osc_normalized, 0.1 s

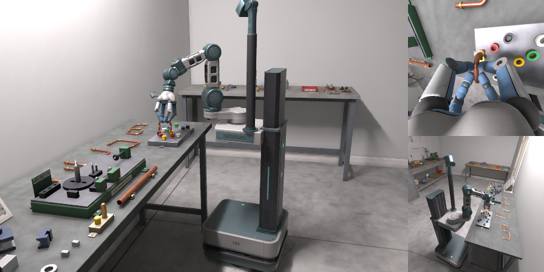R 376 378 143, -2 41 -91, -65 -70 -30, 18, tips 0 -17 157, 18 0 157, 0 19 157, -17 0 156. Base. Camera -564 1973 606, 38 -88 -29, -92 -40 -2

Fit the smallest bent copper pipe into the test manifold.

[-0.003, -0.022, -0.027, -0.011, -0.003, 0.028, 0.96, 0.000, 0.000, 0.000, 0.000, 0.000, 0.000, 0.000, 0.000, 0.000, 0.000, 0.000, 0.000, 0.000, 0.000, 0.000]
